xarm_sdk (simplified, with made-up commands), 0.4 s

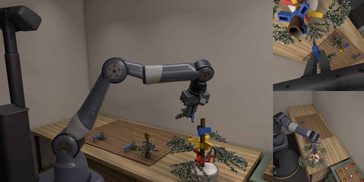R 444 -359 295, 24 37 -90, -84 55 0, 11. Base. Camera -466 -814 590, 76 63 -18, 63 -77 -4
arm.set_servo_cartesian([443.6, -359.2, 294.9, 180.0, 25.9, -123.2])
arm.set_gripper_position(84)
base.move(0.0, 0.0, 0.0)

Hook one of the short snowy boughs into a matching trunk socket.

arm.set_servo_cartesian([437.0, -392.8, 295.4, 179.5, 26.1, -121.5])
arm.set_gripper_position(0)
base.move(0.1, 0.2, 0.0)
